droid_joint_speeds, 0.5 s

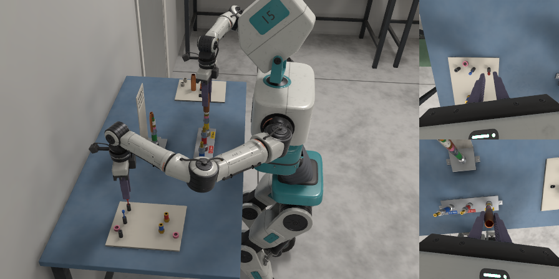R joints 123 32 -96 114 -59 90 -92, 347 -95 1031, 0 0 -100, -14 -99 0, 26. L joints 97 52 -88 73 -88 98 -144, 539 387 938, 0 0 -100, 26 -97 0, 24. Torso joints 305. Base. Camera 78 1370 2008, 13 -77 -62, -98 -18 1

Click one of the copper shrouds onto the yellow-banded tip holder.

[-0.04, 0.00, -0.02, 0.04, -0.05, -0.05, 0.02, 0.99, 0.00, 0.00, 0.00, 0.00, 0.00, 0.00, 0.00, 0.81, 0.000, 0.000, 0.000, 0.000]
